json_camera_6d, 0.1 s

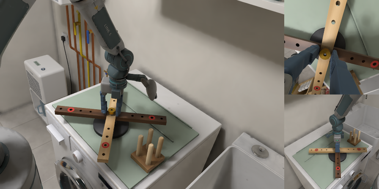R -104 69 929, -11 79 60, 99 12 2, 37. Camera 716, 10 -79 -60
{"arm": {"position": [-0.104, 0.069, 0.929], "rotation": [0.060, -0.596, 0.801, 0.992, 0.121, 0.016], "gripper": 0.037}}

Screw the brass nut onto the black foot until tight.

{"arm": {"position": [-0.106, 0.063, 0.936], "rotation": [-0.454, -0.575, 0.681, 0.885, -0.201, 0.420], "gripper": 0.037}}
